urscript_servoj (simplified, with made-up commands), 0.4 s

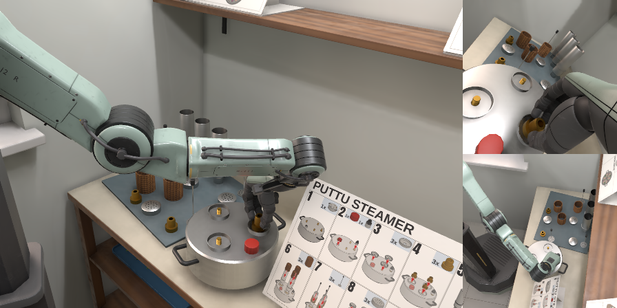R joints 104 41 46 36 -97 -105, 47 -592 138, 0 0 -100, 100 3 0, 23, tips 19 35 149, 31 77 150, 8 77 149, -13 48 80. Torso joints 827. Base. Camera -641 -213 752, 80 -35 -49, -38 -92 3
servoj([1.8169, 0.7200, 0.8019, 0.6210, -1.6973, -1.8247])
rq_move(205)
set_thumb([0.019, 0.035, 0.149])
set_index([0.031, 0.077, 0.150])
set_middle([0.008, 0.077, 0.149])
set_ring([-0.013, 0.048, 0.080])
set_torso([0.827])
set_base([0.000, 0.000, 0.0000])

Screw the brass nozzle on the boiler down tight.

servoj([1.8252, 0.6713, 0.8897, 0.6357, -1.6723, -1.7224])
rq_move(220)
set_thumb([0.020, 0.037, 0.149])
set_index([0.030, 0.074, 0.150])
set_middle([0.008, 0.070, 0.150])
set_ring([-0.013, 0.048, 0.079])
set_base([0.000, 0.000, -0.0001])
